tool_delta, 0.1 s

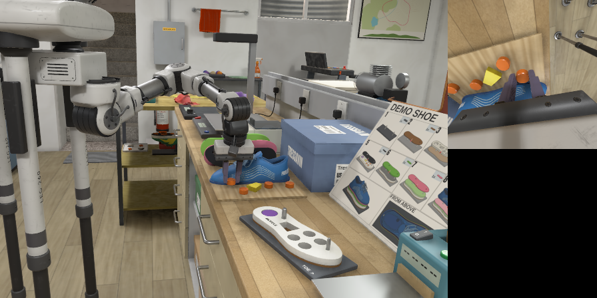R 38 395 1087, -2 98 18, -99 1 -17, 26. Base. Camera 445, 1 27 96, 100 -4 0

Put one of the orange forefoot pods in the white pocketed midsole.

R538485480500500501492 B500500500
